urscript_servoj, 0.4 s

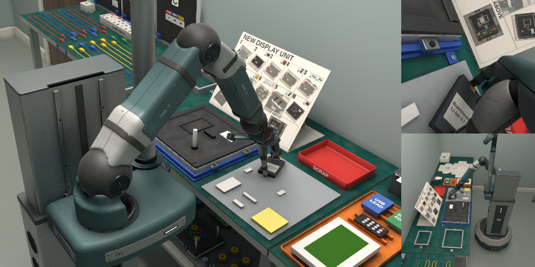R joints -96 42 104 -6 -22, 0 598 21, 22 9 -97, -39 92 0, 60, tips 15 -5 124, 15 98 125, 6 43 74. Torso joints 575. Base. Camera 817 -362 900, -66 53 -53, 61 79 4
servoj([-1.6679, 0.7405, 1.8198, -0.1008, -0.3872])
rq_move(95)
set_thumb([0.015, -0.005, 0.124])
set_index([0.015, 0.098, 0.125])
set_middle([0.006, 0.043, 0.074])
set_torso([0.575])
set_base([0.000, 0.000, 0.0000])

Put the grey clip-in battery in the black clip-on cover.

servoj([-1.6673, 0.7338, 1.8211, -0.0960, -0.3876])
rq_move(139)
set_thumb([0.016, 0.011, 0.126])
set_index([0.015, 0.083, 0.127])
set_middle([0.006, 0.044, 0.069])
set_base([0.000, 0.000, -0.0001])
